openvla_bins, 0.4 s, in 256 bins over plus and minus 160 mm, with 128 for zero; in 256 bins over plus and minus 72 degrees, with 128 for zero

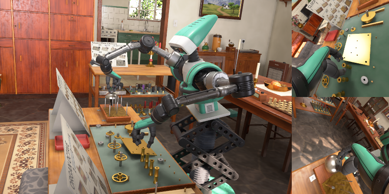R -215 -47 1791, -7 96 28, 60 -18 78, 22, tips 13 27 124, 24 62 126, 7 65 126, -10 43 56, -22 41 51. L -9 192 1172, -8 96 28, 88 20 -43, 31, tips 15 -24 124, 23 -70 125, 6 -70 125, -10 -40 66, -21 -39 60. Base. Camera 595, 8 -96 -27

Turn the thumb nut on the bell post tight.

128 128 129 134 57 108 81 129 127 128 128 134 128 128 131 128 128 127 133 128 126 131 128 128 128 128 128 128 83 128 128 128 128 128 128 128 128 128 128 128 128 128 128 128 128 128 128
